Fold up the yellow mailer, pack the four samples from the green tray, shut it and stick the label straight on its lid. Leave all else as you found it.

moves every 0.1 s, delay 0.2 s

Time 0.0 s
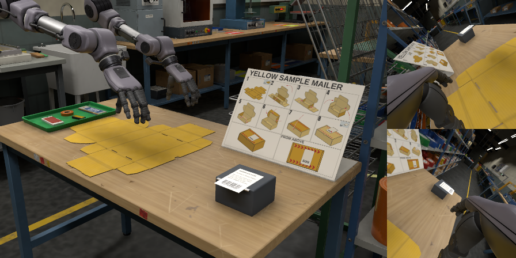C519 R455585526500600500574500433096t515488623i526605624m505606625r484606622l460602603e363508566 L487602625500600500425500567096t515512623i526395624m505394625r484394622l460398603e404520676

hold
R492500486497502501500 L499497501500499498500
R481499464493505502500 L498491503499498495500
R471499449489507503500 L496487504498497493500
R468498448487508503500 L495485504498497492500
R466498452487509504500 L494485505498497492500
R462498452486510504500 L493486506498497492500
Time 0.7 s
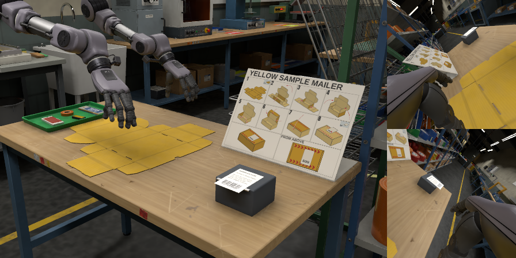C519 R444584508496599486568493427096t515488623i526605624m505606625r484606622l460602603e358511562 L486597627509600498423508564096t515512623i526395624m505394625r484394622l460398603e398519680

R459498455486510504500 L492486506498498492500
R455497458486510504500 L491485507498499492500
R453496463484509504500 L490486507498500493500
R450495467481510504500 L490486507498501494500
R447494475478509502500 L490487507498502494500
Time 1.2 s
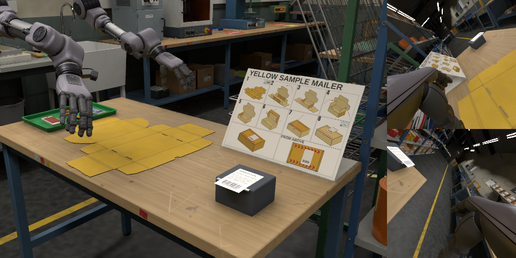C519 R424582485486593466556479420096t515488623i526605624m505606625r484606622l460602603e350514559 L483589630522597495423521561096t515512623i526395624m505394625r484394622l460398603e390518686

R443492481474507501500 L490487507497503494500
R442492493472501501500 L488488508497504495500
R446491504471494500500 L488488508498505496500
R452492517474486501500 L488488508498506496500
R462492527480479503500 L487489507498506496500
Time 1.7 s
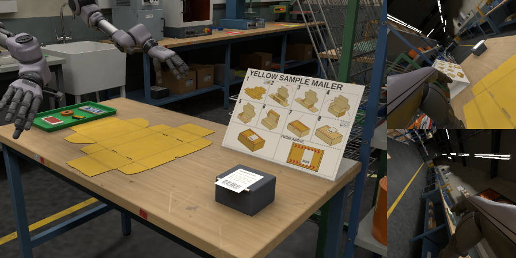C519 R394577474479570431550447431096t515488623i526605624m505606625r484606622l460602603e334520568 L477582633531594489429531563096t515512623i526395624m505394625r484394622l460398603e383515694

R471492536486475505500 L486490507497506497500
R476493542490473507500 L486490507497506497500
R479494547494474509500 L487491508498506497500
R480495549496476510500 L486492507498506498500
R482495553497477509500 L485493507498507498500
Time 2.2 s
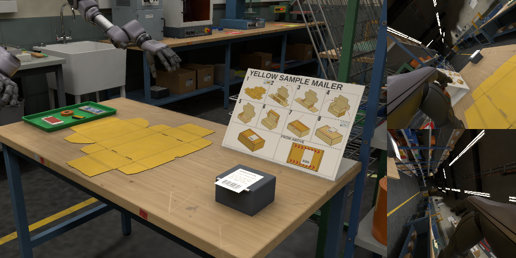C519 R378572491509547412575438475096t515488623i526605624m505606625r484606622l460602603e311520589 L470576637536592481439538569096t515512623i526395624m505394625r484394622l460398603e379509704

R485497558498477508500 L485494508498507498500
R491498561498476506500 L485494508498507499500
R496499563499475503500 L484494508498507499500
R502499563501475501500 L484495508499507500500
R506499561503475499500 L485496508499507500500
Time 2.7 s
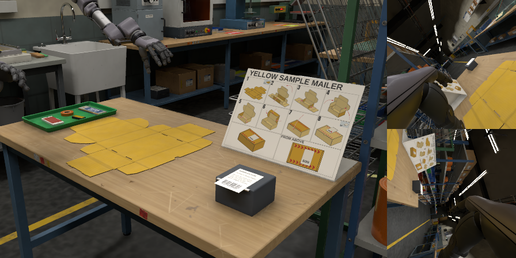C519 R372569521539546420586450513096t515488623i526606624m505606625r484606622l460602603e294513606 L462572641536590474449542575096t515512623i526395624m505394625r484394622l460398603e377503713

R509500560504475498500 L485497507498507500500
R509500560506474497500 L484498507498507500500
R510500561507473497500 L483498508499507501500
R510500559508472498500 L484498507500507501500
R508500557508471499500 L484499507500508502500
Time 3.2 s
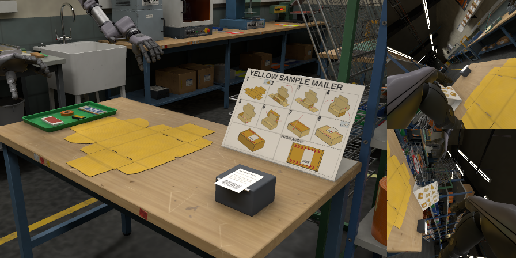C519 R377569554569549448572447545096t515488623i526605624m505606625r484606622l460602603e286508612 L453570645532589467459544580096t515512623i526395624m505394625r484394622l460398603e376496720

R504499551507470501500 L484500506500508502500
R498499541505470503500 L484500506501508502500
R491500529503469505500 L484500505501508503500
R486500521501469506500 L485501504501508503500
R484500518500469508500 L486501503502509503500
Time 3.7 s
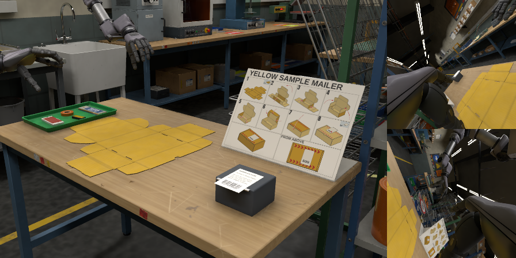C519 R379569583583556498540443572096t515488623i526605624m505606625r484606622l460602603e285509607 L443570649524590464471542586096t515512623i526395624m505394625r484394622l460398603e378489727

R483500517499471511500 L487501504502509503500
R483500516499472514500 L488501504502508503500
R482500514498474517500 L487501502502508503500
R482501514497477519500 L488501502502508503500
R482501514495480522500 L488501503502508503500
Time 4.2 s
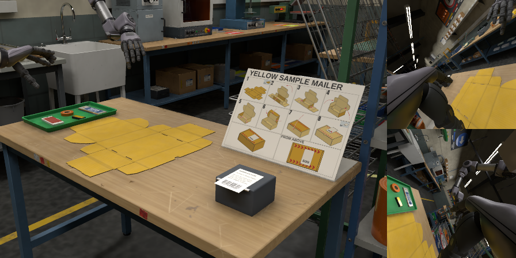C519 R369569594560572535510450586096t515488623i526606624m505606625r484606622l460602603e285512597 L436571650514593465482537591096t515512623i526395624m505394625r484394622l460398603e381486731

R482501514494485525500 L488502504503507504500
R482502513492490527500 L488502503503507504500
R483503513491495528500 L489502504503508504500
R488502509493498521500 L492501503502506503500
R495500504497499510500 L496501502
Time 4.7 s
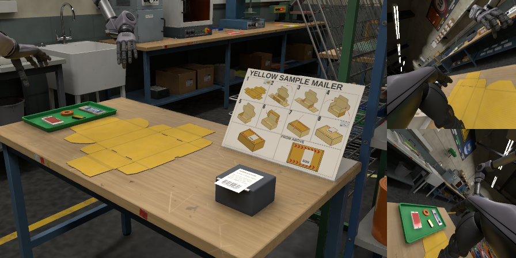C519 R357572601512593533509465593096t515488623i526605624m505606625r484606622l460602603e290513601 L429572652503595468494532595096t515512623i526395624m505394625r484394622l460398603e385484733

R498500501
R500500500500500500500
hold
hold
B505501500
B516503500
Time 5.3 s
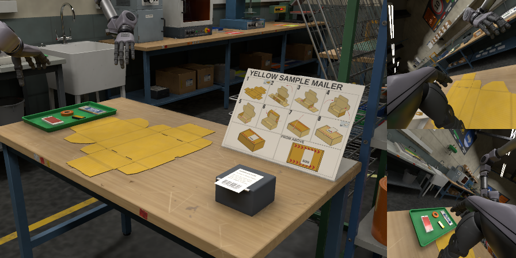C519 R355572602504595531511469594096t515488623i526605624m505606625r484606622l460602603e291513603 L428572653501595469495531595096t515512623i526395624m505394625r484394622l460398603e386483733

L502499499 B531505500
B545508500
B553509499
B556509499
B553509500
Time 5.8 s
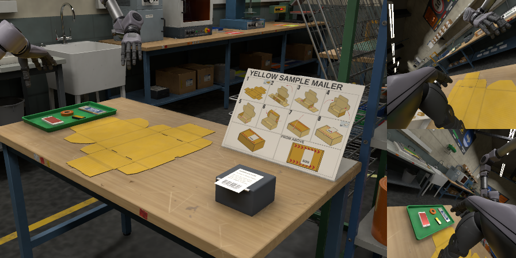C519 R368572594504595531511469594096t515488623i526605624m505606625r484606622l460602603e306513594 L441572645502595469495531595096t515512623i526395624m505394625r484394622l460398603e401483724

B544508500
B532506500
B517503500
hold
hold
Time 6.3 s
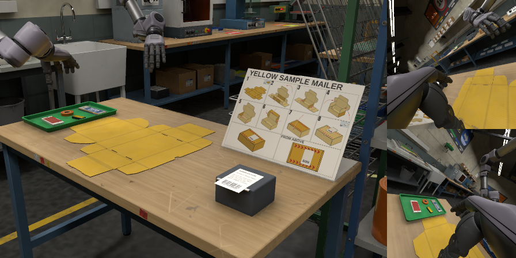C519 R388572581504595531511469594096t515488623i526605624m505606625r484606622l460602603e323513583 L461572632501595469495531595096t515512623i526395624m505394625r484394622l460398603e418483713

hold
hold
hold
hold
R500501500 L500501500
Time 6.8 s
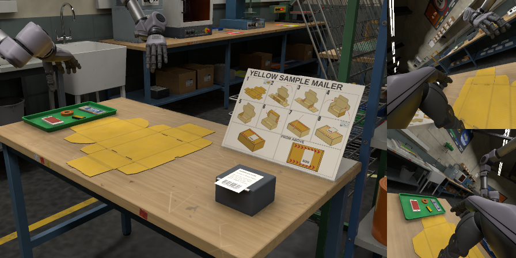C519 R388572581504595531511469594096t515488623i526605624m505606625r484606622l460602603e324513582 L461572632501595469495531595096t515512623i526395624m505394625r484394622l460398603e419483712

R500505500e500505500 L500505500e500505500
R500511500e500512500 L500511500e500511500
R500516500e500518500 L500516500e501517501
R500520500e500521500 L500520500e500520500
R500525500e501522499 L500525500e499524498
R500528500e501522499 L500528500e498527496
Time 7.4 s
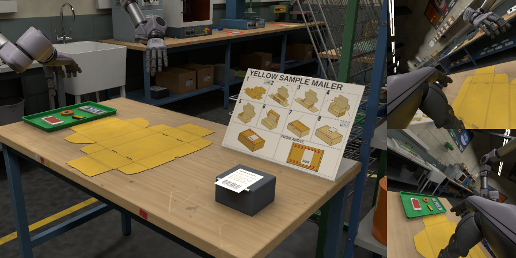C519 R388576581504595531511469594096t515488623i526605624m505606625r484606622l460602603e324517582 L461576632501595469495531595096t515512623i526395624m505394625r484394622l460398603e419488712

R500525500e501522499 L500525500e499524498
R500521500e500521500 L500521500e500521500
R500520500e500521500 L500520500e500520500
R500520500e500521500 L500520500e501520501
R500520500e500521500 L500520500e501520501
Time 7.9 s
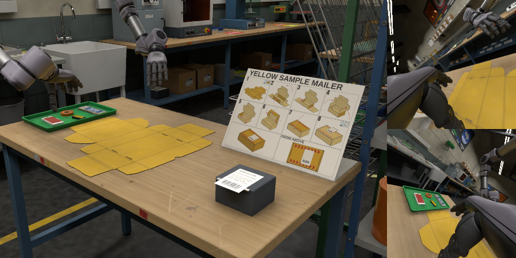C519 R388589581504595531511469594096t515488623i526605624m505606625r484606622l460602603e324529582 L461589632501595469495531595096t515512623i526395624m505394625r484394622l460398603e418501711

R500522500e500522500 L500522500e500522500
R500522500e500521500 L500522500e500522500
R500522500e500521500 L500522500e500522500
R500519500e500521500 L500520500e501520501
R500521500e500522500 L500521500e500522500
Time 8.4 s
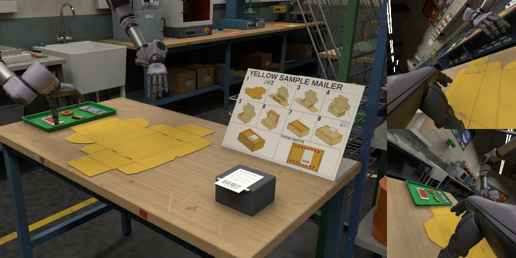C519 R388601581504595531511469594096t515488623i526605624m505606625r484606622l460602603e324541582 L461601632501595469495531595096t515512623i526395624m505394625r484394622l460398603e418512711

R500521500e500521500 L500521500e500521500
R500523500e500521500 L500522500e500522499
R500520500e500521500 L500520500e500520501
R500520500e500521500 L500520500e501520501
R500520500e500521500 L500520500e500521500
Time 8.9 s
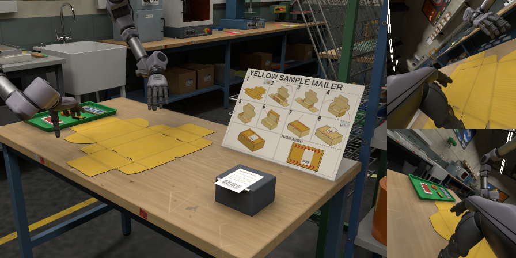C519 R388614581504595531511469594096t515488623i526605624m505606625r484606622l460602603e324554582 L461613632501595469495531595096t515512623i526395624m505394625r484394622l460398603e418526711

R500520500e500521500 L500520500e500520500
R500517500e499520501 L500517500e501518502
R500512500e499518501 L500512500e503513504
R500507500e499510501 L500507500e502507503
hold
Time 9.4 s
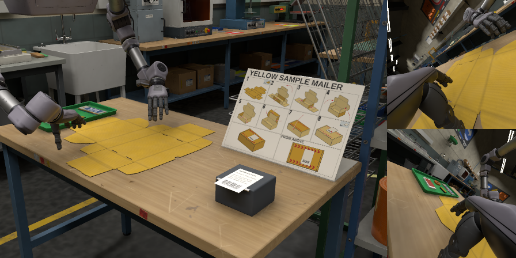C519 R388623581504595531511469594096t515488623i526605624m505606625r484606622l460602603e324565582 L461623632501595469495531595096t515512623i526395624m505394625r484394622l460398603e419535712

hold
hold
Lt517491502i501493497m500497500
Lt548461497i502480490m500484497r499492498l500498499
Lt560431479i503471482m500471491r498479491l499493496
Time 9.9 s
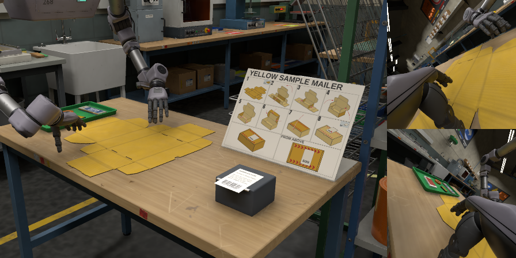C519 R388624581504595531511469594096t515488623i526605624m505606625r484606622l460602603e324566582 L461624632501595469495531595096t515512623i526395624m505394625r484394622l460398603e419536712

L500500500t539411459i504469476m500462481r497474486l497486489
Lt500419455m500470481r497472481l497485487
Lm500484488l497486486
Lm500492493r499489489
Lt491493497i500496495r500497496
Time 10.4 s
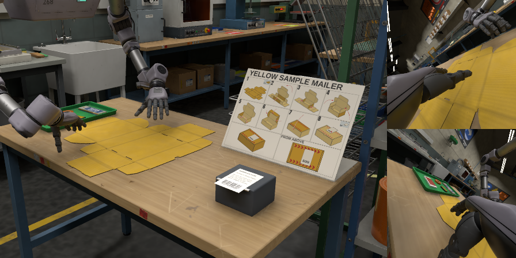C519 R388624581504595531511469594096t515488623i526605624m505606625r484606622l460602603e324566582 L461624632501595469495531595048t579422588i530362603m505354609r481366608l458387596e419536712

Lt493495498r500498497
Rt517509502i501507497m500503500r500501500
Rt548539497i502520490m500516497r499508498l500502499
Rt560569479i503529482m500532489r498521491l499507496
Rt539589459i504531476m500533485r497526486l497514489
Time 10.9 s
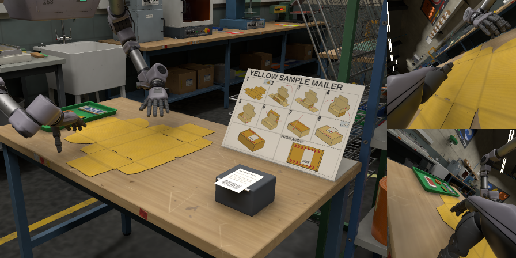C519 R388624581504595531511469594096t524492624i526608623m505608625r484607622l460602603e324566582 L461624632501595469495531595029t557396574i530360601m505346602r480358601l456381589e419536712

Rt497583454m500530481r497527481l497515487
Rt478554469m500516488l497514486
Rm500509491r499511489
Rt489507497i500503496m500503496
R500503500i500503496 L500504500
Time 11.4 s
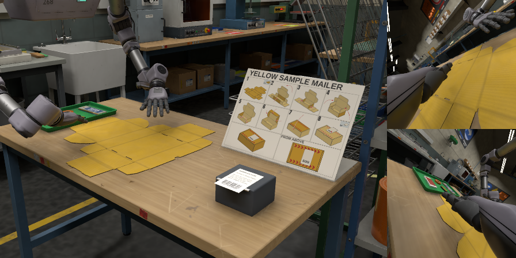C519 R388624581504595531511469594031t562600576i530640601m505651605r480641602l457617591e324566582 L461624632501595469495531595028t556396574i530360601m505346602r480358601l456381589e419536712

R499520501 L499521501
R498539501500499500500 L498539501
R498548500 L498547500500501500500
R499547500 L498547500
R500535500 L500535500
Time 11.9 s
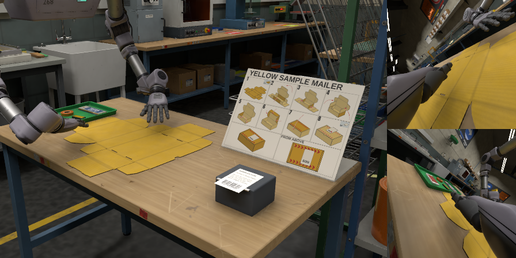C519 R388633582504595531511469594028t555604575i530640601m505653602r480644597l456619589e326567581 L461633632502595469495531595028t556396574i530360601m505346602r480358601l456381589e416543707

R499522500499499500500 L500522500
R499513500i500500499r500499501 L499513501m500504504
R498509500497500501500i500497504m500498502r500499502l500501498 L499510501m500504504r500504504l500498497
Ri500496504m500498503r500499502l500501498 Li500503503m500503503r500501501l500498497
Ri500496504m500496506r500498503l500501498 Li500504503m500503503r500504504
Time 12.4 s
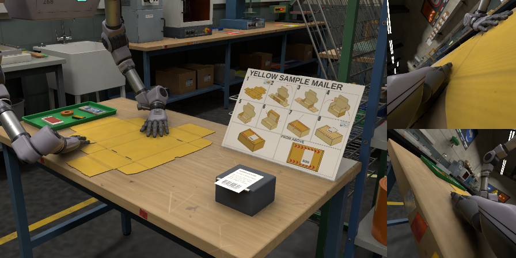C519 R388647581504594534509465593033t555604575i531646594m505657598r480647594l456621586e331569575 L460647632502594465497535593031t556396574i530355595m505344599r480354596l456379587e415553696

R498505499i499496504m500495507r500497504 L499507500507501502500i500504503m500504504r500501500l500498497
R495504492494502502500i499495505l500500498 L502506491507506501500i500502501r500504504
R491503484494503502500i499495505m500493508r500496505l500500498 L505505480506511501500i499504503r500502500l500499496
R488503476494504501500i499495504l500500498 L506505468506514501500i500502501r501505503
R487504473495505501500i499494504m500493508 L507505462507516501500i500504502m500502503r500503501l499498496
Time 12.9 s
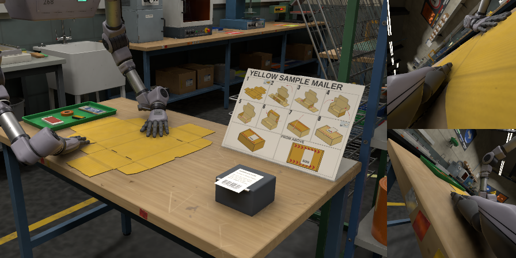C519 R388648581505593535511464593033t555604575i531646594m505657598r480648594l456622585e330570574 L461647631501593464500536593031t556396574i530355595m505345599r480354597l456379587e416554695

R486505476496505502500i499496503m500492509l500500497 L507505459507516500500i500501499m500504506r500502499l500500501
R488504478496505501500i500497501m500492509r501496505l500500499 L507505458506515500500m500506507
R488504480495505501500i500497502r501495506l500500501 L506505454505515500500i500503502m500506507r500502501
R490504483495504501500i500496503m500491510l500501500 L505504451505514500500i500502502m500508509r500502503
R493504487496504501500i499496505m500490511r501494507l500500502 L504504449505513500500i500502503m500507508
